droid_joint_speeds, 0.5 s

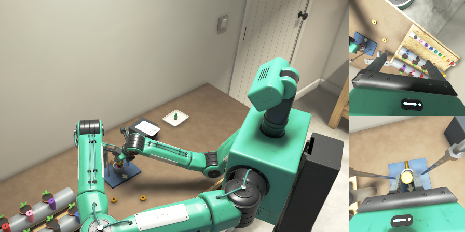R joints 27 -4 -26 87 -18 -90 -133, 684 -90 107, 52 -23 -82, -40 -92 0, 32. L joints 91 47 -82 103 92 -98 55, 585 242 350, 0 0 -100, 0 100 0, 110. Torso joints 722. Base. Camera 14 989 1346, 28 -74 -61, -91 -41 7

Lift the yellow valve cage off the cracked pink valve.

[-0.27, 0.11, 0.00, 0.22, -0.02, 0.06, 0.01, 0.74, 0.00, 0.00, 0.00, -0.01, 0.00, 0.00, 0.00, 0.00, -0.002, 0.000, 0.000, 0.000]
